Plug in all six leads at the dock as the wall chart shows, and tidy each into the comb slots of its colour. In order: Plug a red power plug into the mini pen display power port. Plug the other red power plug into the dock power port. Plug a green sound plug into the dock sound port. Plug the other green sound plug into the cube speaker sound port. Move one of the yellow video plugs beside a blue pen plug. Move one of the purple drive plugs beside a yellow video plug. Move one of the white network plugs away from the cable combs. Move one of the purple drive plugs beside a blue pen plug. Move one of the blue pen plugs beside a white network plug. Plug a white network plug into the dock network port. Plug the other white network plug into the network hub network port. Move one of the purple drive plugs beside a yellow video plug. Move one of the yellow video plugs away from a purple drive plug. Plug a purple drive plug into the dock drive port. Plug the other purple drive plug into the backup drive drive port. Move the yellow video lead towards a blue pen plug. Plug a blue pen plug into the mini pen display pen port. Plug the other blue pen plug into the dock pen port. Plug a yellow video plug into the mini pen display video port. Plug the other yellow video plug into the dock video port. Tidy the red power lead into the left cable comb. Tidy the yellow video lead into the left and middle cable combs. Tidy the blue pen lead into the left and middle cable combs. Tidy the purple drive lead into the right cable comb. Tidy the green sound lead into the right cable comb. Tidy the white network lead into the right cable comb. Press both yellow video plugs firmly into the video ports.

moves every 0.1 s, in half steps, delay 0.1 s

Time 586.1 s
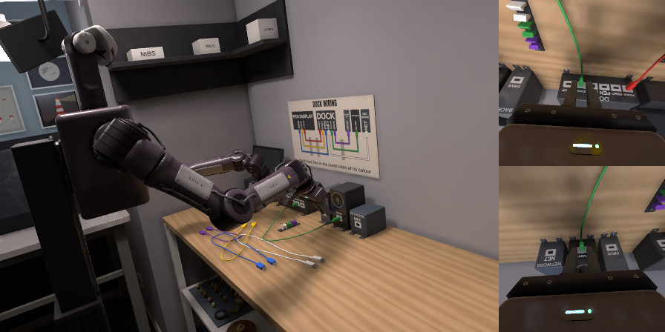C513 R549621536545585526451499587016e473574450 L516621590546585527449500586017e404572574

R476490485 L440500473498476502500
R491498495 L449510480498468502500
R498500498 L451516482498466502500
L451514482500466502500
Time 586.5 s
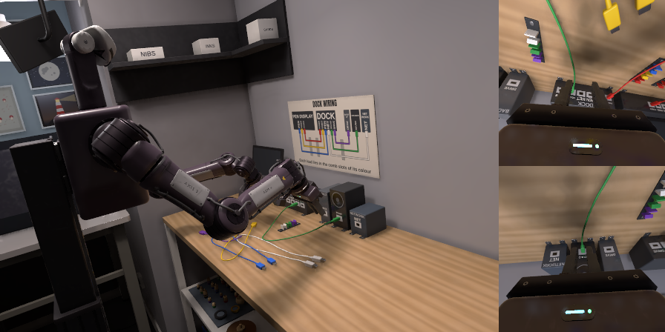C513 R544619533545585526451499587016e470578446 L503622585539586534433500574037e395580571

L449512482500466502500
L450512484498464500500
L450512484498464500500
L452512484498466502500
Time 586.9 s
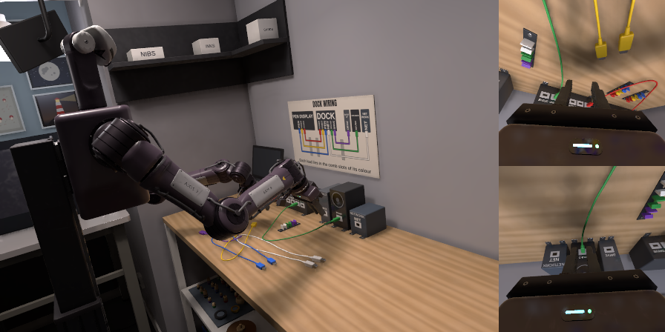C513 R544619533545585526451499587016e470578446 L493625581528586542416501554037e390584568

L456512484500468502500
L458512485500470502500
L466508490498478500500
L479504493500486500500
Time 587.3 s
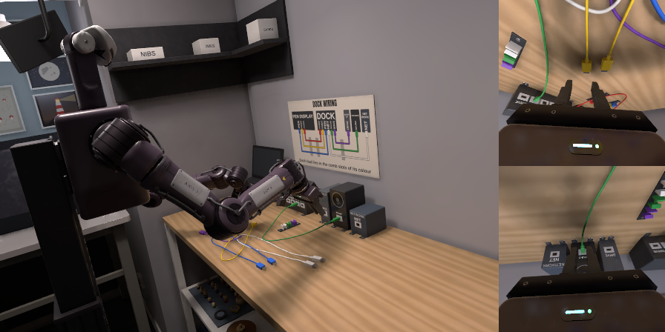C513 R544619533545585526451499587016e470578446 L483628578516587547405500532037e386586566

hold
L496500499500498500500
hold
hold
